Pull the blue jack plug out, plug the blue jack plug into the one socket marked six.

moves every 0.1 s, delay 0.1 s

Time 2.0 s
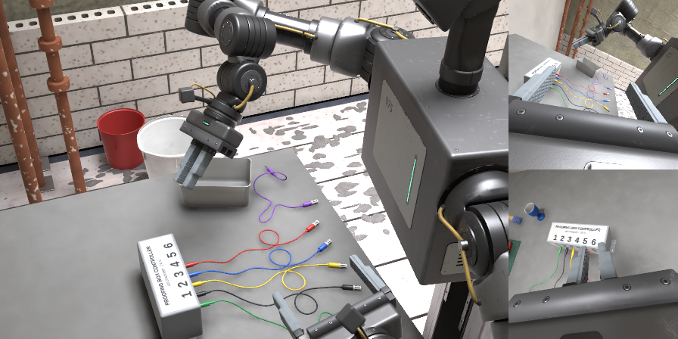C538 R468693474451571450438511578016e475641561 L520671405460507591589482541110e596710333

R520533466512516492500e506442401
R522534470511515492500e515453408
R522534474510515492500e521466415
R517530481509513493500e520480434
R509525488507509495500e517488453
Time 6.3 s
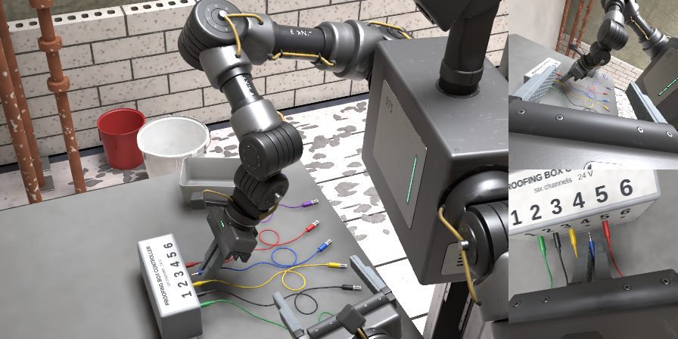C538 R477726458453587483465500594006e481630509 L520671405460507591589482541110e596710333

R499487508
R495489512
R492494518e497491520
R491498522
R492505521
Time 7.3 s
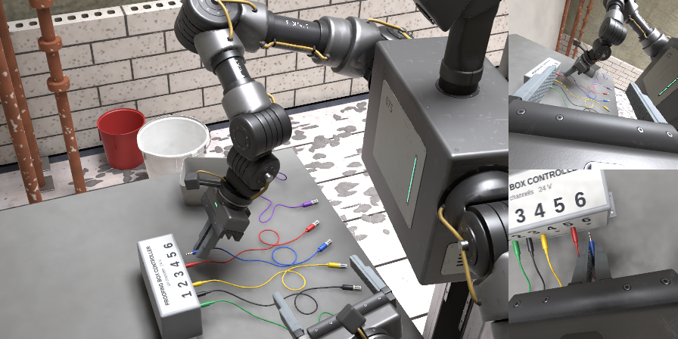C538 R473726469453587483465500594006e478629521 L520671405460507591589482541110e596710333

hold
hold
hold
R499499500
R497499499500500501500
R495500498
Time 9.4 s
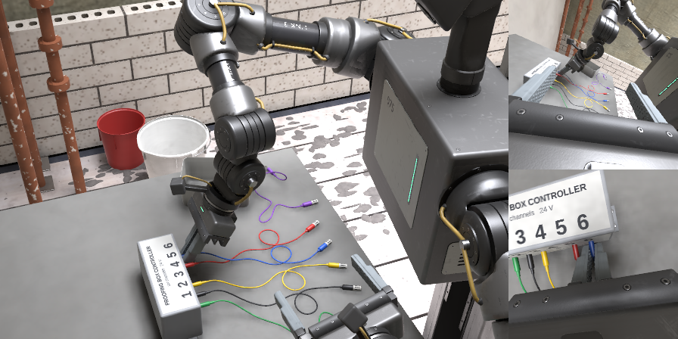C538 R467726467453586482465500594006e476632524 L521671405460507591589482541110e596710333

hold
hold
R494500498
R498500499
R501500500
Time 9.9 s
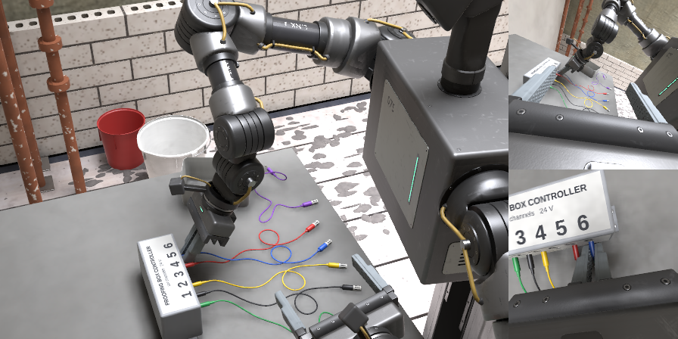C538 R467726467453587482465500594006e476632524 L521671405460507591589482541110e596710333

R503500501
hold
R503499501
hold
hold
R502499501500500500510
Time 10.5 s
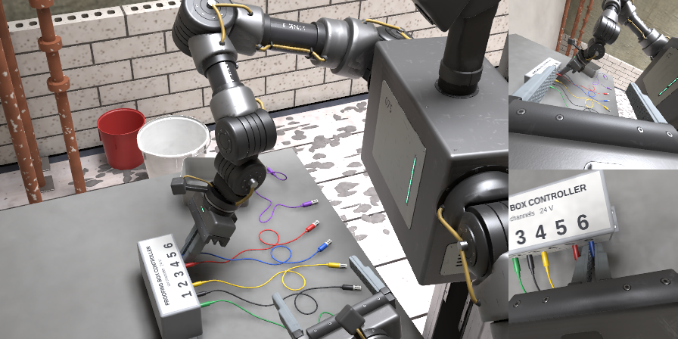C538 R467726467452586482465500594006e476632523 L520671404460507591589482541110e596710333

R501500500
hold
hold
R499500500
R500499500
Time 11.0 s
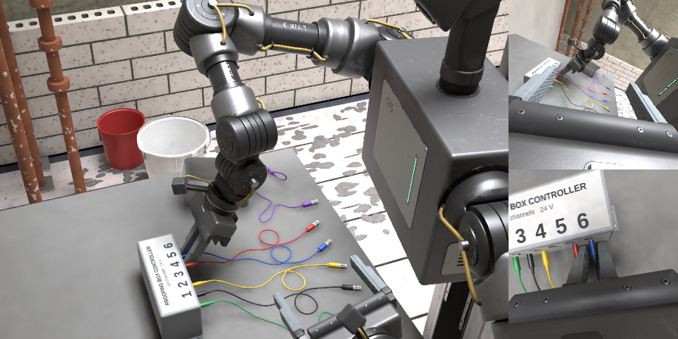C538 R467727467452586482465500594016e476632523 L521671405460507591589482541110e596710333

R503495502
R507490503
R512481504
R516472506e511470500
R520464508e516460501
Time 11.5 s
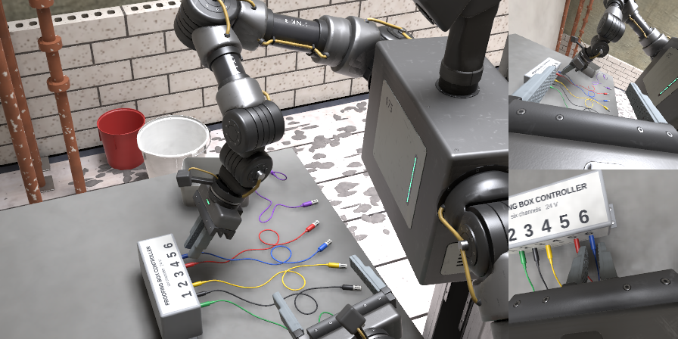C538 R470721468452586482465500594016e478629524 L520671405460507591589482541110e596710333

R523460508e524448499
R522461508e526450501
R519466507e523459504
R514476505
R509484504
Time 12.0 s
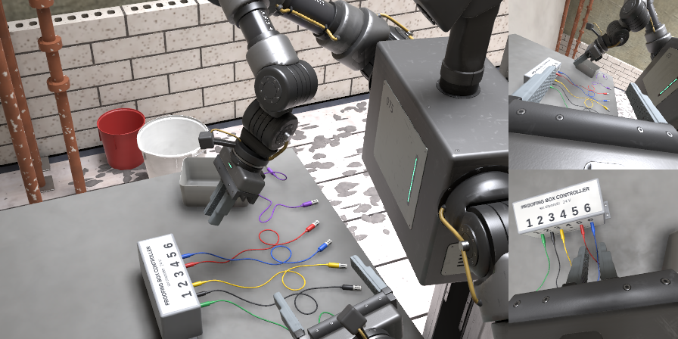C538 R480703472452586482465500594016e488607524 L521671405460507591589482541110e596710333

R504493502
R501497501
hold
hold
hold
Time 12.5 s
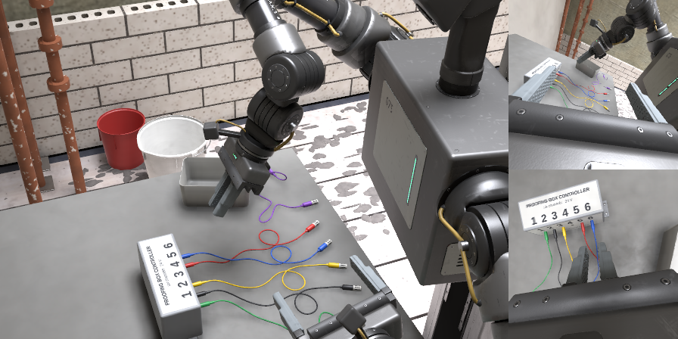C538 R482701473452586482465500594016e490603525 L521671405460507591589482541110e596710333

hold
hold
hold
hold
hold
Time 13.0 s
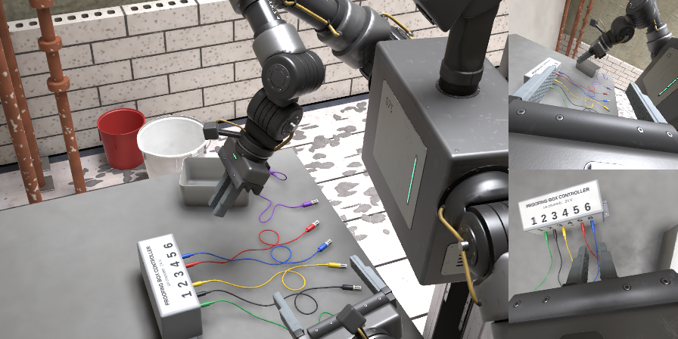C538 R482701473452586482465500594016e490603526 L521671405460507591589482541110e596710333

hold
hold
hold
hold
hold
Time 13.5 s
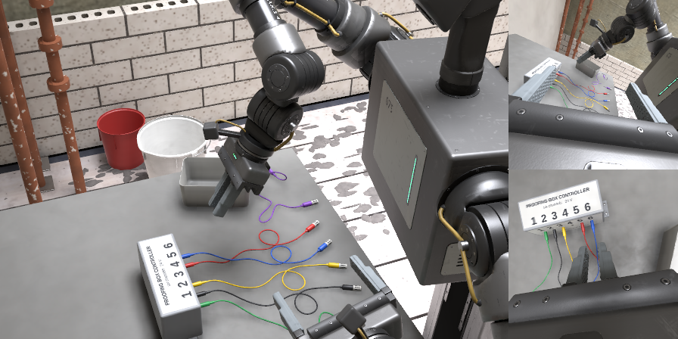C538 R482701473452586482465500594016e490603526 L521671405460507591589482541110e596710333

done
